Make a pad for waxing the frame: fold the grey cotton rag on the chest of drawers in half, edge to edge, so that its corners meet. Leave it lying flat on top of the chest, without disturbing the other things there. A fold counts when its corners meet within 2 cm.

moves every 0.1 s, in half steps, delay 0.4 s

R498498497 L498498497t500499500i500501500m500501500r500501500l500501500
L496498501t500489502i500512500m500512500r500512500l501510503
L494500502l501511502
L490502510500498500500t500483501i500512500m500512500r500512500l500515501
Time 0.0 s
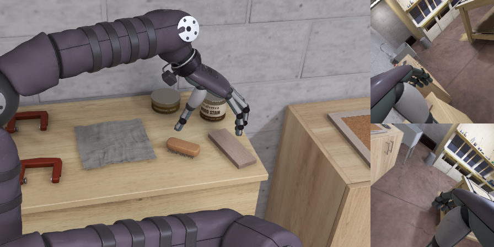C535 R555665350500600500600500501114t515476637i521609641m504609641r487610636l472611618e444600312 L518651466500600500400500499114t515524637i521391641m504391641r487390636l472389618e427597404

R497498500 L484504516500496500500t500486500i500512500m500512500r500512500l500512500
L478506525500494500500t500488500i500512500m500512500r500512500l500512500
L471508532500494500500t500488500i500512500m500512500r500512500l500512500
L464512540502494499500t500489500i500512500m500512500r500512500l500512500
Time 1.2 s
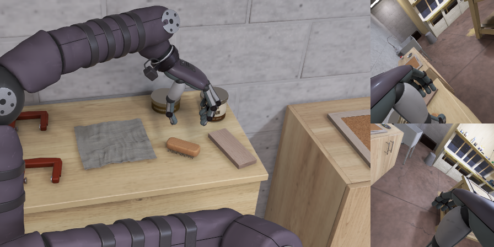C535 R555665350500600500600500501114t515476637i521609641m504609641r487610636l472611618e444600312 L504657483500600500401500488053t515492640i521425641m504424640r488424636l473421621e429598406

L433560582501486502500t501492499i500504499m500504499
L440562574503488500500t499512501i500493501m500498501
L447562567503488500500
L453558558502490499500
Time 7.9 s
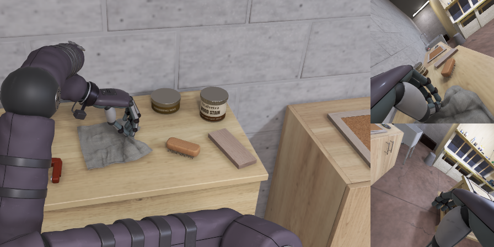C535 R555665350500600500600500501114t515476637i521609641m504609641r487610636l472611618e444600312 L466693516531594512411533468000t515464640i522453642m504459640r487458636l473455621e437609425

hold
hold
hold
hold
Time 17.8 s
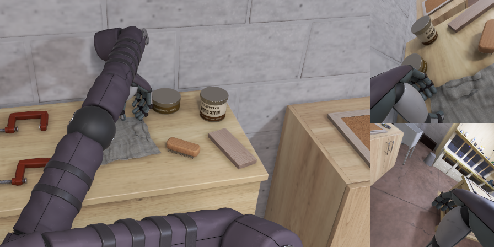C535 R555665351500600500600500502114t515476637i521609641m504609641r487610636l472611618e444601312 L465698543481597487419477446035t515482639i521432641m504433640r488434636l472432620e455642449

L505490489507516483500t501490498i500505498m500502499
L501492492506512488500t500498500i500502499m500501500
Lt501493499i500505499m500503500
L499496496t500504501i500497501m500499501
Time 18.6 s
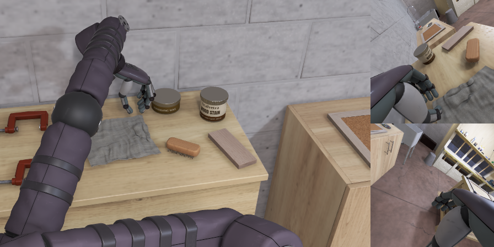C535 R555665350500600500600500501114t515476637i521609641m504609641r487610636l472611618e444601312 L469691541499600501407500464016t515473638i521443639m504440640r488439636l472436620e450633445

L497510500
L497524500499498498500t500501500
L496534501499496498500
L496542501
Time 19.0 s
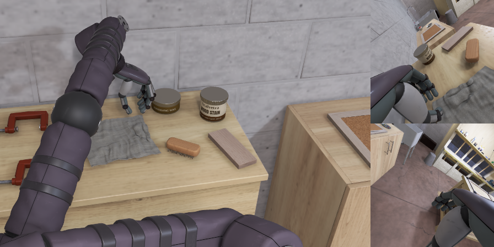C535 R555665350500600500600500502114t515476637i521609641m504609641r487610636l472611618e444601312 L469692541499600500407500463023t515477639i521439640m504439641r488438636l472436620e450633445

L496542498
L498534497
L498522497
L499510498
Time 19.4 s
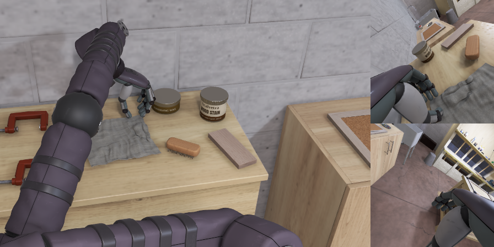C535 R555665350500600500600500501114t515476637i521609641m504609641r487610636l472611618e444601312 L468698542500600500407500462024t515477639i521439640m504439641r488438636l472435620e451634446

hold
hold
Lt500496500i500504500m500505500r500505500l500504500
hold
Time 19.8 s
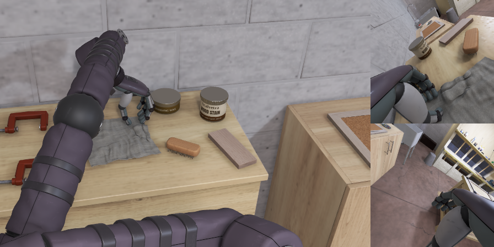C535 R555665350500600500600500501114t515476637i521609641m504609641r487610636l472611618e444600312 L468702542500600500408500462023t515478639i521440640m504439640r488438636l472435620e451635446

Lm500505500r500505500l500504500
Lt500496500i500503500m500505500r500505500l500504500
Li500503500m500505500r500505500l500504500
Lm500505500r500505500l500504500
Lt500496500i500503501m500505500r500505500l500504500
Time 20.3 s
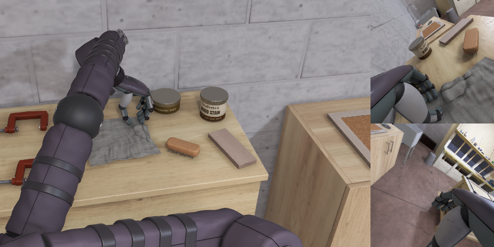C535 R555665350500600500600500501114t515476637i521609641m504609641r487610636l472611618e444601312 L468702542500600500408500462017t515475639i521443640m504444640r488442636l472439620e451635446

Li500503501m500505500r500505500l500504500
Lt500496500i500503500m500505500r500505500l500504500
Lt500496500i500504500m500505500r500505500l500504500
Lt500496500i500504500m500505500r500505500l500504500
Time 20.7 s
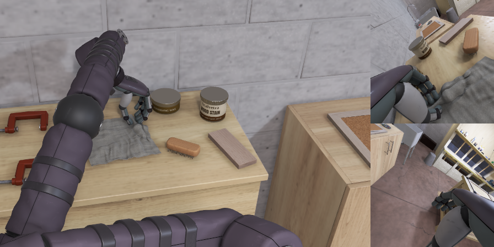C535 R555665350500600500600500502114t515476637i521609641m504609641r487610636l472611618e444601312 L468702542500600500408500462011t515473639i521446640m504449640r488447636l472443620e451635447

Lt500495500r500504500l500504500
Lt500495500i500504500l500505500
Lt500499500i500504500l500505500
Li500505500
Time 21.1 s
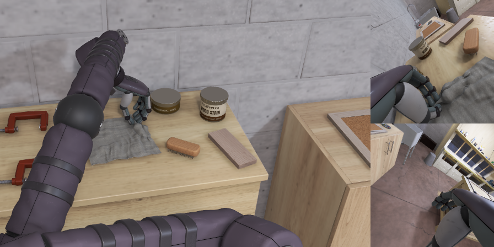C535 R555665350500600500600500501114t515476637i521609641m504609641r487610636l472611618e444601312 L468702542500600500408500462001t515469639i521451640m504456640r487454636l472448620e451635447

Lt500497499i500501499
Lt501482494i499506496m500505497
Lt503468488i498513492m501508495
Lt504460482i497519490m501511494
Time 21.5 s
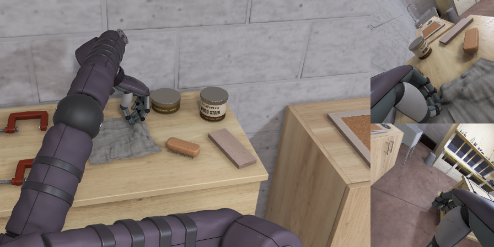C535 R555665350500600500600500501114t515476637i521609641m504609641r487610636l472611618e444601312 L468702542500600500408500462000t515469640i521454641m504457641r488457636l472454620e451635447

L498498497502500496500
L494490495504500492500
L487476492507500485500i496521489
L478464489509500479500t504462482i496522489
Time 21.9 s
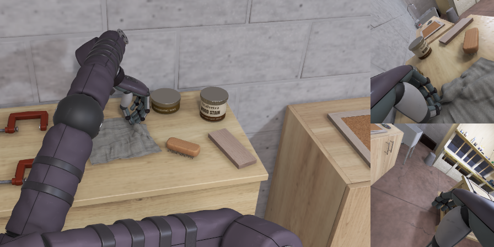C535 R555665350500600500600500502114t515476637i521609641m504609641r487610636l472611618e444601312 L468702542500600500408500462000t516467639i522454640m504458640r488457636l472455620e451635447

L467458484511500470500i496523488
L460462482513500466500
L455470481514500464500t504464482i494524488
L455476481515500462500
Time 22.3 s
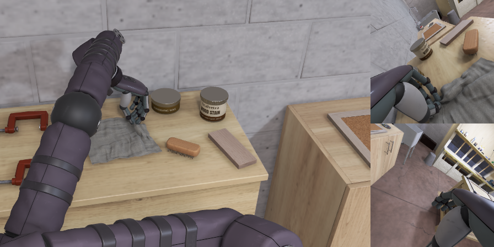C535 R555665350500600500600500501114t515476637i521609641m504609641r487610636l472611618e444601312 L467700541506600503408506462000t516464639i523453641m502461639r487457636l472455620e448631445

L457482481515500465500i496525487e463488496
L462488485511500470500
L475492488508500477500
L483494493506500484500
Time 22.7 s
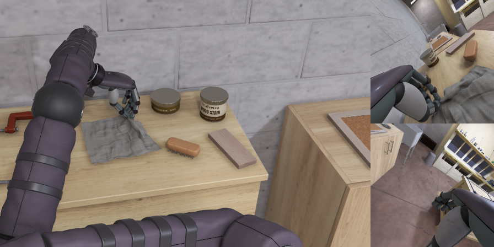C535 R555665350500600500600500501114t515476637i521609641m504609641r487610636l472611618e444601312 L462694539525596511411528463000t515462639i522452642m502460639r487457636l472455620e439625441

L491496494
L495496496
hold
hold
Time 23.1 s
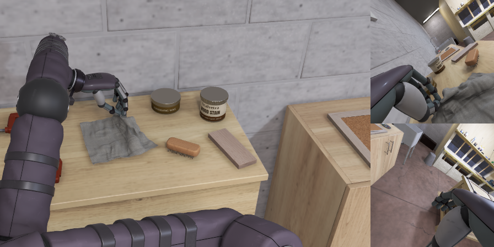C535 R555665350500600500600500501114t515476637i521609641m504609641r487610636l472611618e444600312 L457692537541589517417545466000t515462639i522451642m502460639r487457636l472455620e435624441

hold
L495498496500500497500
L489498495503500493500
L478498493506498488500
L469500490507498483500
L453502489510496476500
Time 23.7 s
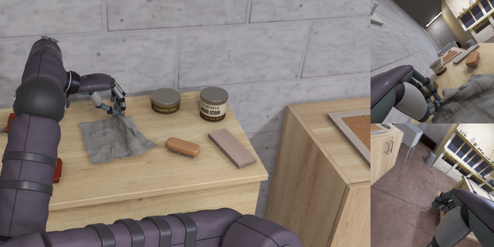C535 R555665350500600500600500502114t515476637i521609641m504609641r487610636l472611618e444600312 L456691537544588518419547466000t515462639i522451642m502460639r487457636l472455620e434624441

L441508485511498470500
L431516485512498472500
L430524483510500476500
L438526485506500484500
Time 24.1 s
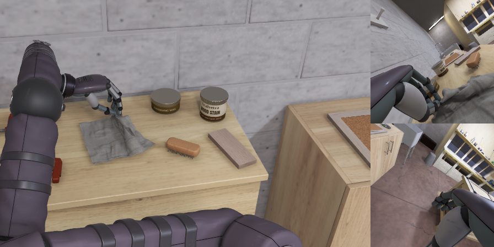C535 R555665350500600500600500501114t515476637i521609641m504609641r487610636l472611618e444600312 L453691536550584522423555467000t515462639i522451642m502460640r487457636l472455620e431624442

L450524488505500489500
L467518491
L478514493
hold
